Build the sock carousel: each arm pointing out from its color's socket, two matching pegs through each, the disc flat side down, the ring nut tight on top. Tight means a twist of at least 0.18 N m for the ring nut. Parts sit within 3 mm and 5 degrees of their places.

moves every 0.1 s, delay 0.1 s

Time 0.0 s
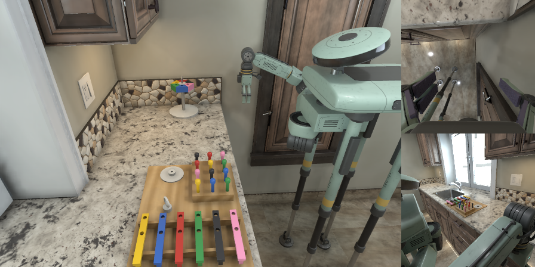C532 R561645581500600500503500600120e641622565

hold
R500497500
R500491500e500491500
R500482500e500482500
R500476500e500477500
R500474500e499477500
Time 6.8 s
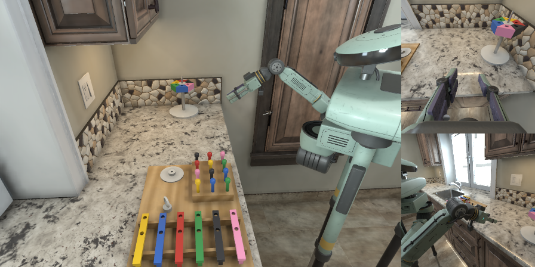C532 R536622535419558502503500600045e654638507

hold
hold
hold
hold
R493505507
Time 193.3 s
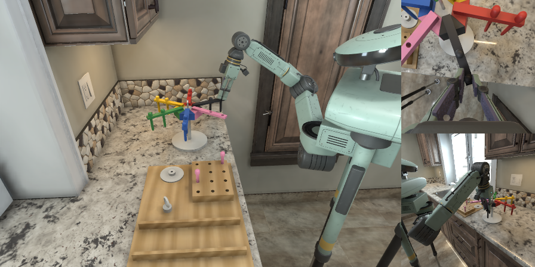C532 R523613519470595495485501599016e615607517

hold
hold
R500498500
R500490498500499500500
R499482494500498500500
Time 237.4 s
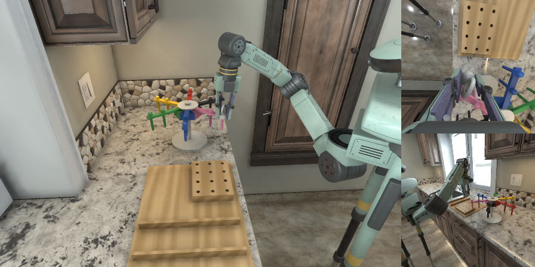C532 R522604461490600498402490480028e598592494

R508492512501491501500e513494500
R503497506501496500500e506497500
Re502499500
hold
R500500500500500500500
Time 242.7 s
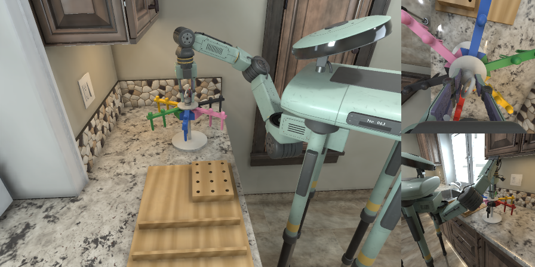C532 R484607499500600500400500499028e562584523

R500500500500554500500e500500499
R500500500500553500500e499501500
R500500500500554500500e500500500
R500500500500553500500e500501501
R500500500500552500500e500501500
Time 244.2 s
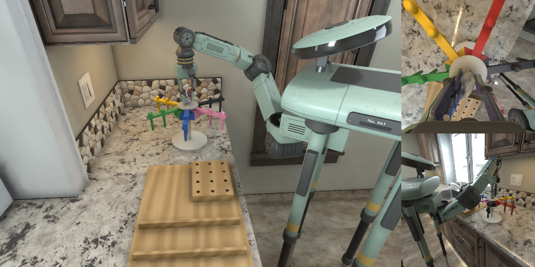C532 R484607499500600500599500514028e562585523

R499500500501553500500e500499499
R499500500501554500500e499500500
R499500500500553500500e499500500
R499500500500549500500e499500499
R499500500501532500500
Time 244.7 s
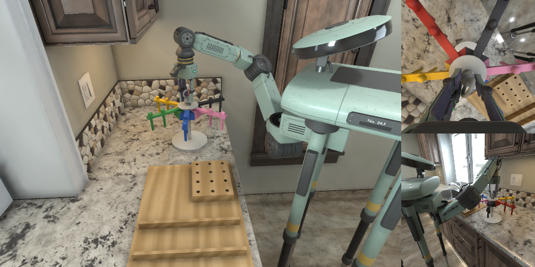C532 R484607499500600500567500426027e562585523

hold
hold
R499500500500500500500
hold
R499500500500500500521
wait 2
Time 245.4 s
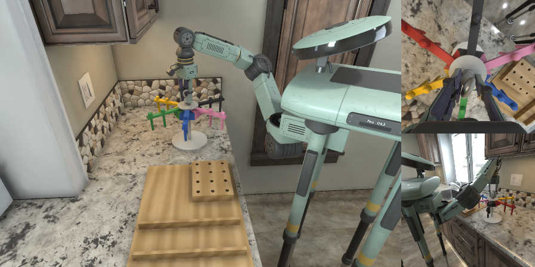C532 R484607499500600500559500419029e562584523

hold
hold
hold
R500500500500496500500
R500500500500478500500
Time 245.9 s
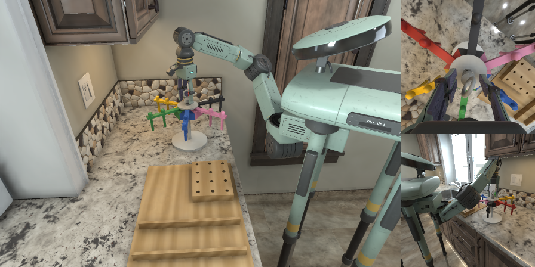C532 R484607499500600500560500420049e562584523

R500500500500459500500e489514507
R500500500500450500500e493508504
R500500500500449500500e498501501
R501499500500447500500e500500500
R500500500500448500500e500500500
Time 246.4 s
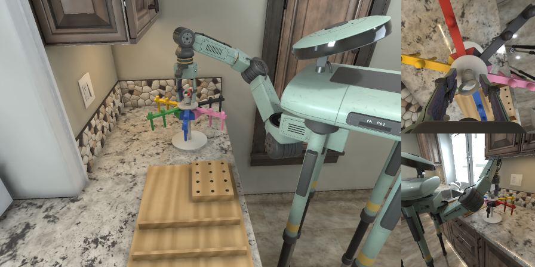C532 R484607499500600500599500487049e559588525

R500500500500448500500e500500500
R500500500500447500500e500499500
R500500500500448500500e500500500
R500500500500448500500e500500500
R500500500500447500500e500500500
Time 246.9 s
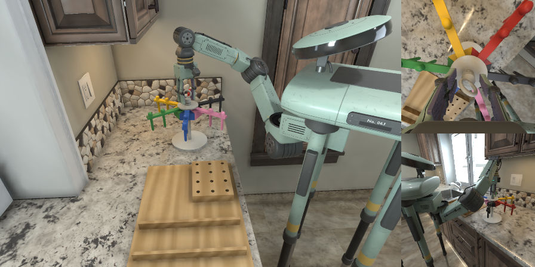C532 R484607499500600500567500575049e559588525

R500500500500447500500e500500500
R500500500500449500500e500500500
R500500500500448500500e500500500
R500500500500447500500e500500500
R500500500500449500500e500500500
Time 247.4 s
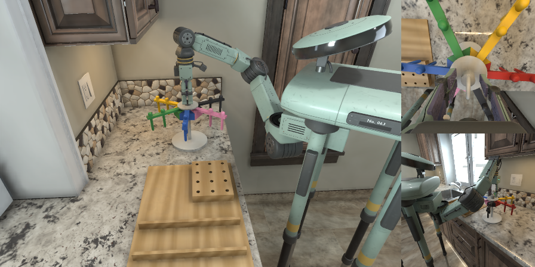C532 R484607499500600500475500597049e559588525

R500500500500448500500e500499499
R500500500500448500500e500499499
R500500500500449500500e500500500
R500500500500448500500e500500500
R500500500500448500500e500500500
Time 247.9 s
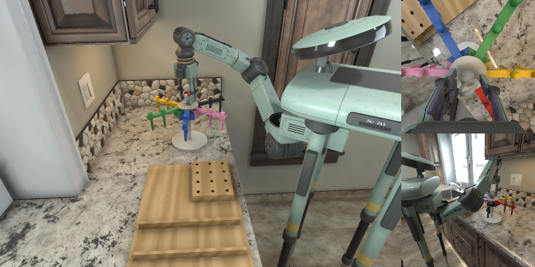C532 R484607499500600500406500534049e559588525

R500500500500447500500e500500500
R500500500500447500500e501500500
R500500500500449500500e501500500
R500500500500449500500e501500500
R500500500500449500500e500500500
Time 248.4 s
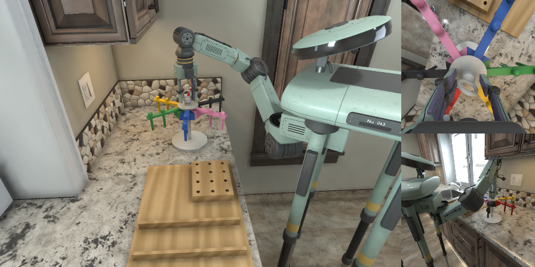C532 R484607499500600500419500441049e559588525

R500500500500447500500e500500500
R500500500500452500500e500500500
R500500500500470500500
R500500500500488500500e501500500
hold
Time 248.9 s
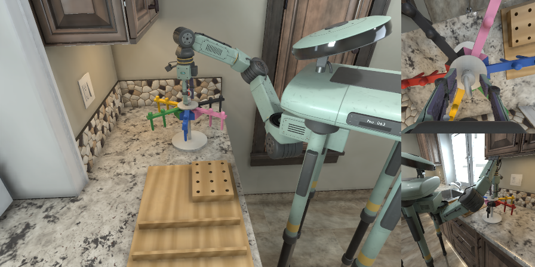C532 R484607499500600500483500402049e559588525

hold
R500500500500501500472
hold
hold
hold
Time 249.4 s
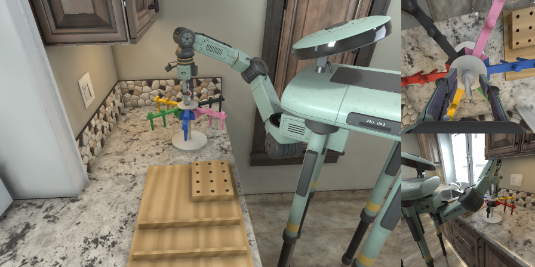C532 R484607499500600500483500401041e559588525

hold
hold
hold
hold
R500500500500503500490
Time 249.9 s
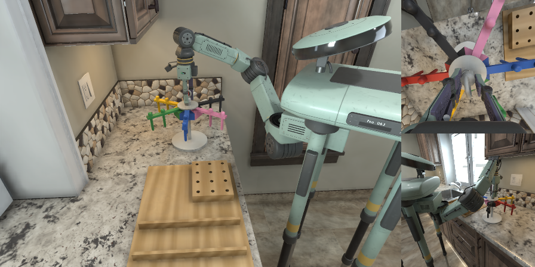C532 R484607499500600500483500402028e559588525

R500500500500521500500
R500500500500542500500
R500500501500551500500e508489495
R500500501500552500500e503495498
R500500500500551500500e500499500
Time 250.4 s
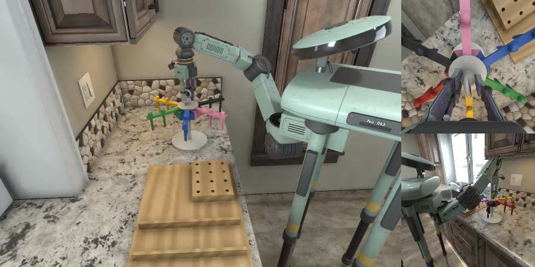C532 R484607499500600500430500429027e562584523

R500500500500553500500e500500500
R500500500500552500500e500500500
R500500500500552500500e499501500
R500500500500551500500e499501500
R500500500500552500500e500500500
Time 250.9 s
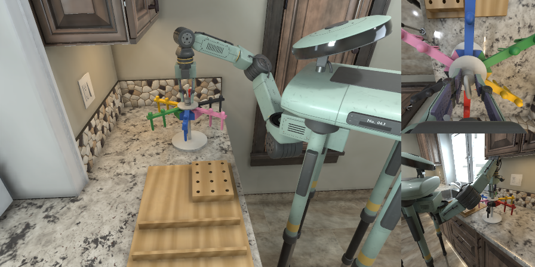C532 R484607499500600500402500518027e562585523

R500500500500553500500e500499500
R500500500500553500500e500500500
R500500500500553500500e499500500
R500500500500552500500e499500500
R500500500500553500500e499500500
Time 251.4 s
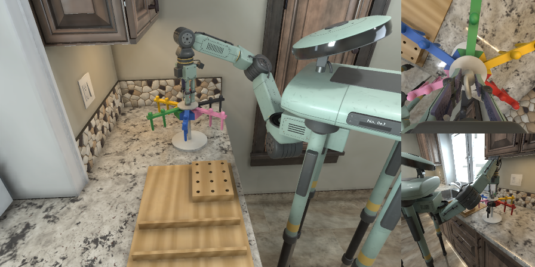C532 R484607499500600500461500592027e562585523

R499500500500552500500e499500499
R499499500500551500500e499500499
R499499500500553500500e499500500
R499499500500551500500e499499500
R499499500500553500500e499499499
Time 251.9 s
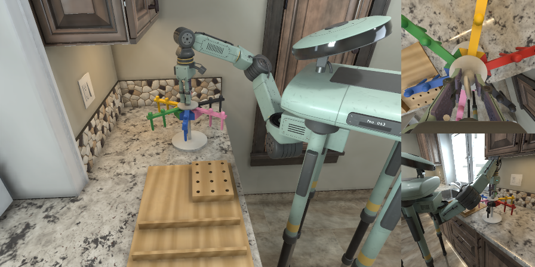C532 R484607499500600500554500584027e562585523

R499499500500553500500e499499499
R499499500500552500500e499500500
R499499500500553500500e499500500
R499499500500553500500e499499499
R499499500500553500500e499499499
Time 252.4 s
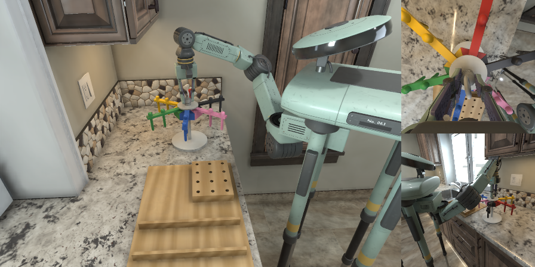C532 R484607499500600500600500501027e562585523

R499499500500551500500e499500499
R499499501500552500500e499500499
R499499501500549500500e499499500
R499499501500532500500
hold
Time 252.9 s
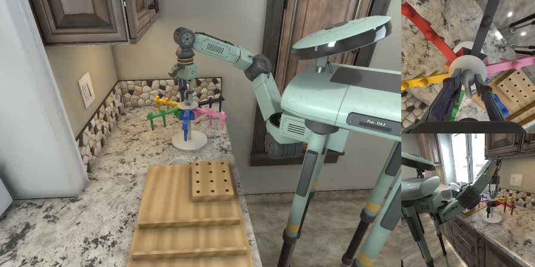C532 R484607499500600500562500422027e563584523

hold
hold
R500499501500500500521
hold
hold
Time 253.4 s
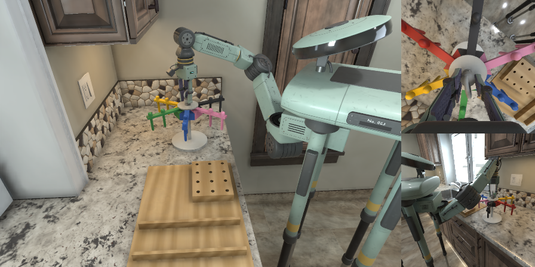C532 R484607499500600500559500419032e563584523

hold
hold
hold
R500500500500488500500
R500500500500467500500
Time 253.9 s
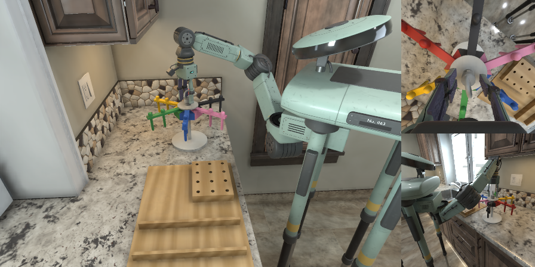C532 R484607499500600500561500421049e562585524

R499500500500454500500e489512505
R499500500500449500500e495505501
R501500499500448500500e499500500
R501500499500447500500e500500500
R500500500500449500500e500500500
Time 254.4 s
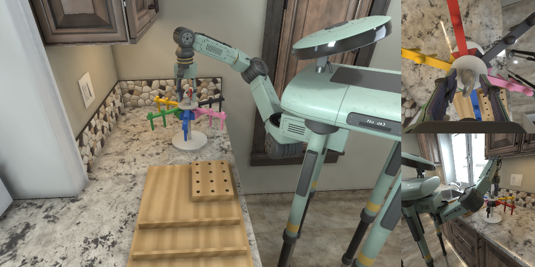C532 R484607499500600500600500496049e560588525

R499500500500448500500e500500500
R500500500500447500500e500499500
R500500500500448500500e500500500
R500500500500449500500e500500500
R500500500500449500500e500500500
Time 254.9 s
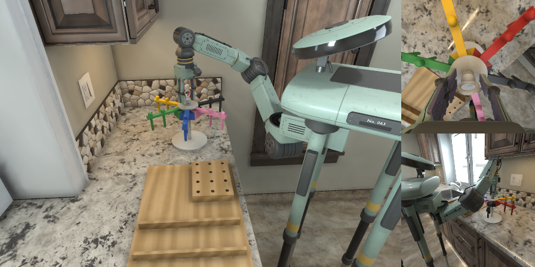C532 R484607499500600500559500580049e559588525

R500500500500448500500e500500500
R500500500500448500500e500500500
R500500500500449500500e500500500
R500500500500448500500e500500500
R500500500500448500500e500500500
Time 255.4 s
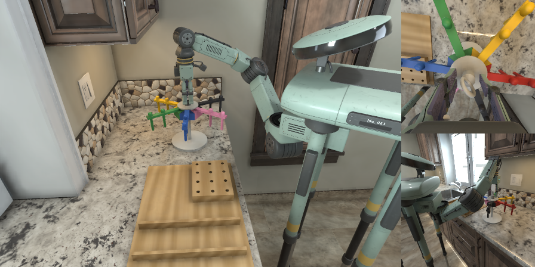C532 R484607499500600500468500595049e559588525

R500501500500447500500e500500500
R500501500500447500500e500500500
R500500500500448500500e500499499
R500500500500448500500e500499499
R500500500500448500500e500500500
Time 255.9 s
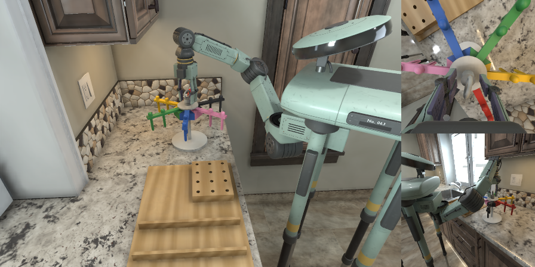C532 R484607499500600500403500525049e559588525

R500500500500449500500e500500500
R500500500500448500500e500500500
R500500500500449500500e500500500
R500500500500449500500e500500500
R500500500500448500500e500500500
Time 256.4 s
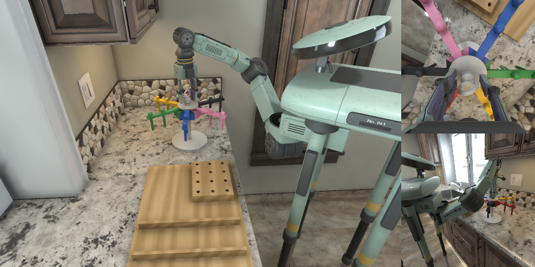C532 R484607499500600500425500434049e559588525

R500500500500449500500e501500500
R500500500500449500500e501500500
R500500500500447500500e500500500
R500500500500460500500e500500500
R500500500500480500500
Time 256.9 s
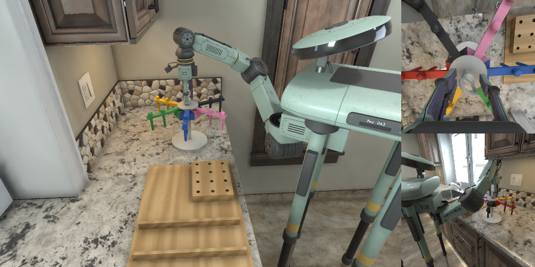C532 R484607499500600501510500401049e559589525

hold
hold
R500500500500500500472
hold
hold
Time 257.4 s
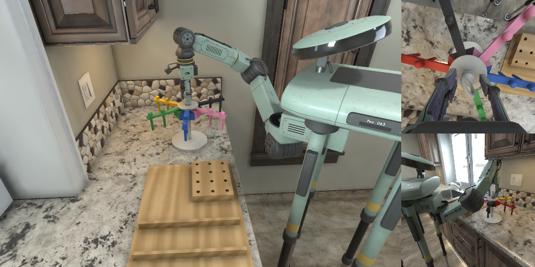C532 R484607499500600501520500402045e559589525

hold
hold
hold
hold
hold
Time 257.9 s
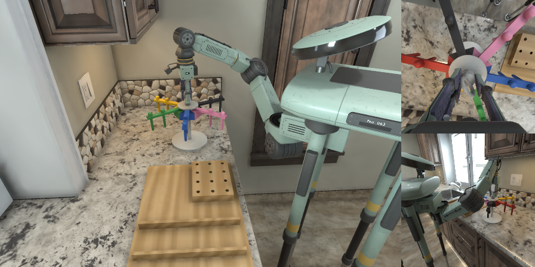C532 R484607499500600500520500402028e559589525

R500500500500504500490
R500500500500523500500
R500500500500544500500
R500500500500554500500e508488494
R500500500500555500500e505494497
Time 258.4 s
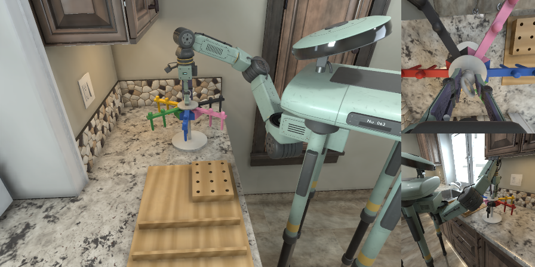C532 R484607499500600500476500403028e562585523

R500500500500556500500e502498499
R500500500500555500500e500500500
R500500500500556500500e500501501
R500500500500556500500e500500500
R500500500500555500500e500500500
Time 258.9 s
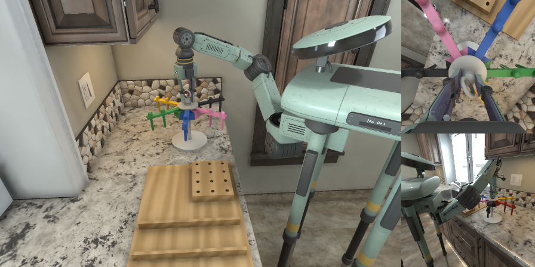C532 R484607499500600500404500472028e562584523

R500500500500556500500e500500500
R500500500501555500500e500500500
R500500499501555500500e500500500
R500500499500555500500e500500500
R500500499500556500500e500500500
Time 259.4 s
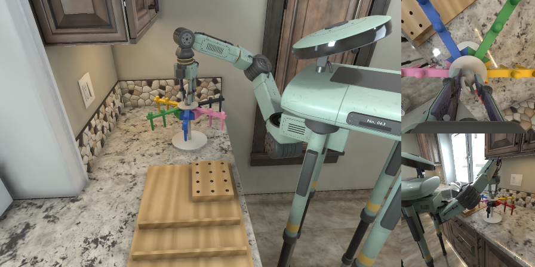C532 R484607499500600500428500569028e562585523

R499500499501555500500e500500500
R499499500500555500500e499500500
R499499500500556500500e500500500
R499499500501555500500e500500499
R499499500501557500500e499500499
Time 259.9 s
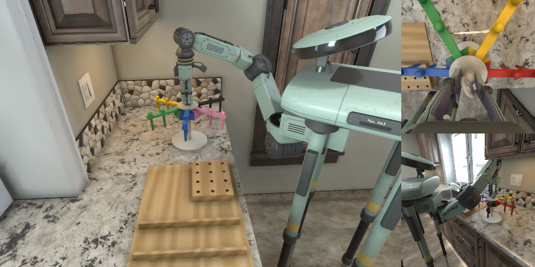C532 R484607499500600500522500598028e562585523

R499499500500556500500e499500500
R499499500500556500500e500499500
R499499500501555500500e500499499
R499499500501556500500e499500499
R499499500500556500500e499500499
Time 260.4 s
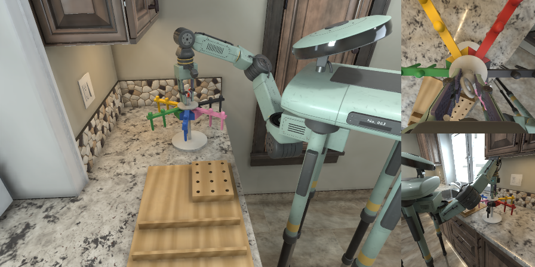C532 R484607499500600500595500530028e562585523

R499499500500556500500e500499500
R499499500500556500500e499499500
R499499500500556500500e499500500
R499499500500552500500e499500499
R499499501501533500500
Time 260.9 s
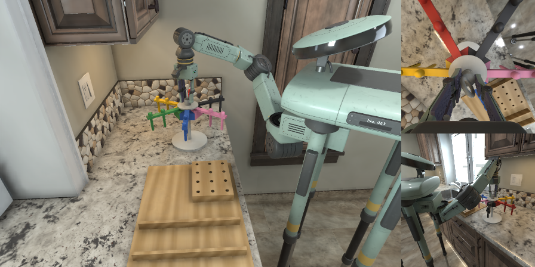C532 R484607499500600500574500433028e562585523

hold
hold
hold
R499499500500500500521
hold
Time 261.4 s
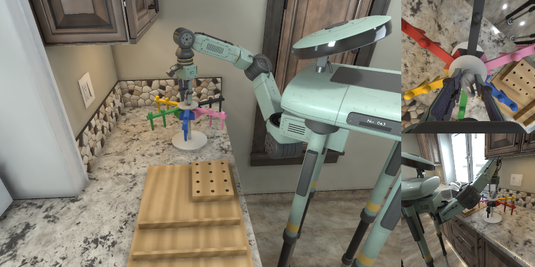C532 R484607499500600500560500420028e562584523

hold
hold
hold
hold
R500500500500488500500
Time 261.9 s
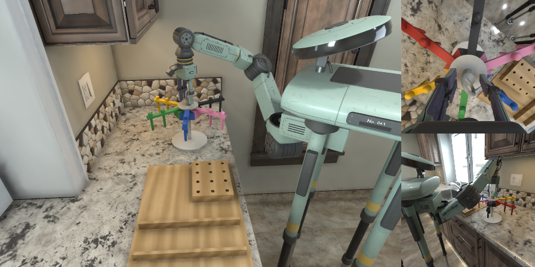C532 R484607499501600500560500420049e562584523

R501500500500467500500
R500500501500452500500e491515508
R500500501500447500500e496506503
R500500500500446500500e500501500
R500500499500446500500e500500500
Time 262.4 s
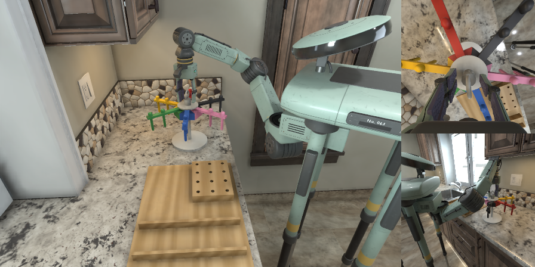C532 R484607499500600500598500479049e559589525

R500500500500446500500e500500500
R500500500500447500500e500500500
R500500500500445500500e500500500
R500500500500445500500e500499500
R500501500500447500500e500499500
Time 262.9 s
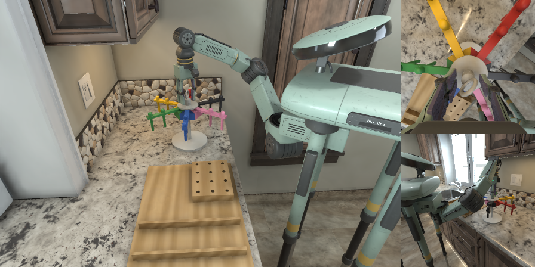C532 R484607499500600500570500572049e559589525

R500501500500446500500e500500500
R500500500500447500500e500500500
R500500500500446500500e498499499
R500500500500447500500e498499499
R500500500500447500500e500500500
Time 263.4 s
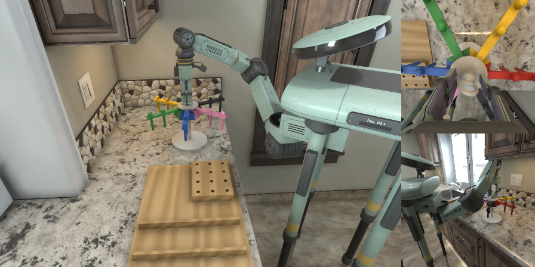C532 R484607499500600500477500597049e559589525

R500500500500447500500e500499500
R500500500500447500500e500500500
R500500500500447500500e500500500
R500500500500447500500e500500500
R500500500500447500500e500500500
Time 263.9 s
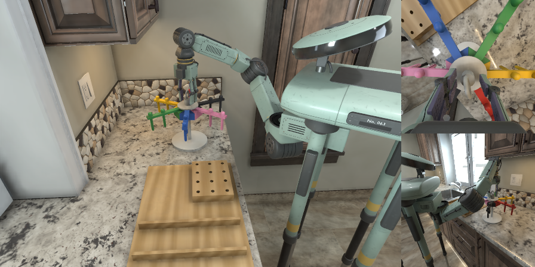C532 R484607499500600500405500533049e559589526

R500500500500447500500e500500500
R500500500500459500500e500500500
R500500500500480500500
hold
hold
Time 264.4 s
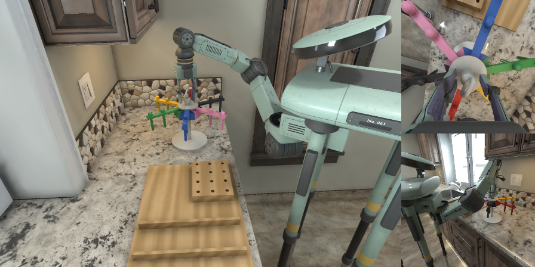C532 R484607499500600500406500466049e559589526

R500500500500500500472
hold
hold
hold
hold
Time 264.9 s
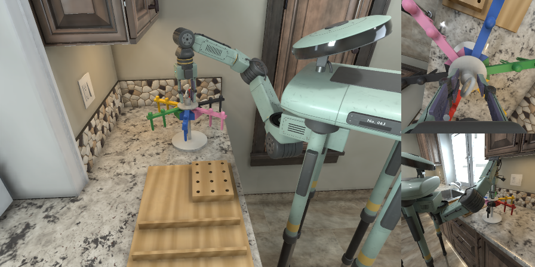C532 R484607499500600500406500466030e559589526

hold
hold
hold
R500500500500504500490
R500500500500523500500e508489494
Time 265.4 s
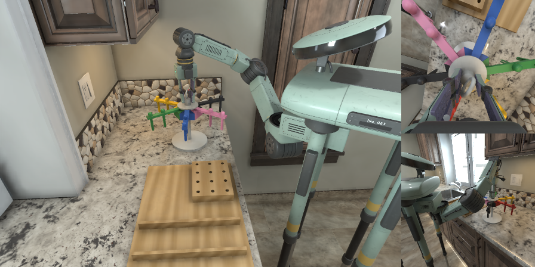C532 R484607499500600500406500467028e559589526

R500500500500542500500
R500500500501551500500e507489494
R500500500501553500500e502496498
R500500500500554500500e499499500
R499500500500554500500e499500500
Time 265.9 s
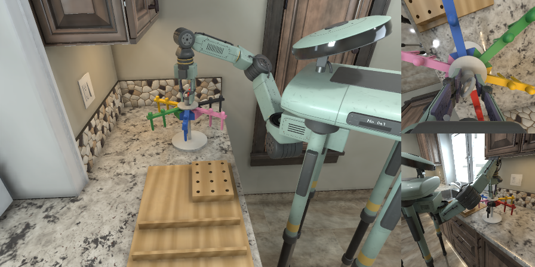C532 R484607499500600500411500547028e562584523

R499500500500553500500e499500500
R499500500500553500500e499500500
R499500500500553500500e499500500
R499500500500553500500e499501500
R499500499500554500500e499501500
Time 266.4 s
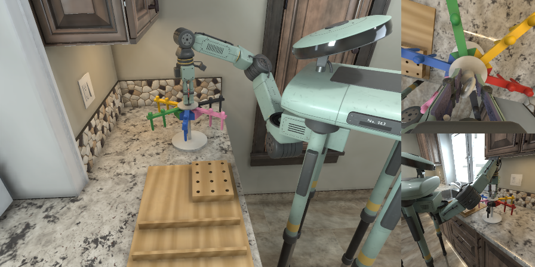C532 R484608499500600500490500600028e562585523

R499500499500554500500e499500500
R499500500500554500500e500500500
R499500500500553500500e500500499
R499500500500554500500e499500499
R499500500500553500500e499500500
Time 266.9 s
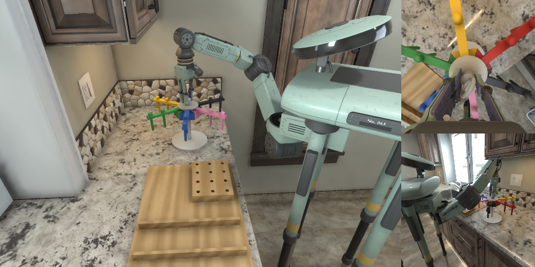C532 R484608499500600500579500561028e562585523

R499500500501554500500e499500500
R499499500501554500500e499500500
R499499500500554500500e499500500
R499499500500554500500e499500500
R499499500500553500500e499500499
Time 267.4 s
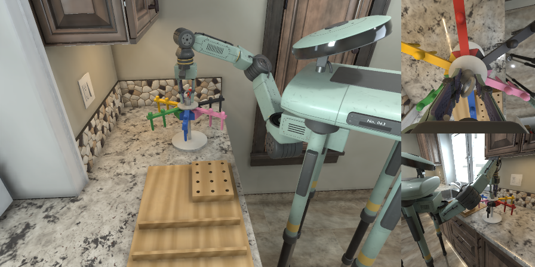C532 R484608499500600500594500466028e562585523

R499499500501550500500e500499499
R499499500501531500500
hold
R499499500500502501500
hold
